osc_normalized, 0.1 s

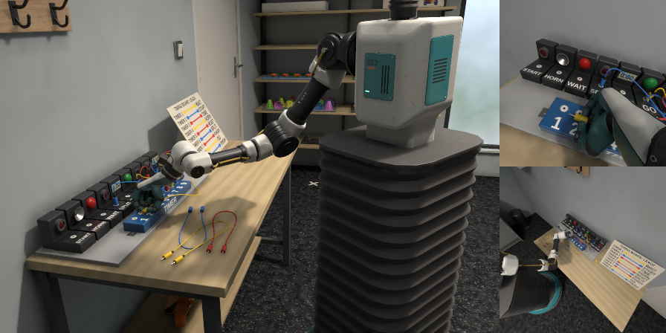R 521 -496 759, 34 25 -91, 59 -81 0, 2, tips 18 34 105, 19 57 107, 6 43 73, -10 40 65, -21 39 58. Base. Camera 893 606 1307, -54 -77 -34, -81 58 -3

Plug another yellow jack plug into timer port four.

[0.000, 0.000, 0.000, 0.000, 0.000, 0.000, 1.00, 0.001, 0.018, -0.004, 0.000, -0.008, -0.003, 0.000, 0.000, -0.008, 0.000, 0.000, -0.007, 0.000, 0.000, 0.000, 0.000, 0.000, 0.000]
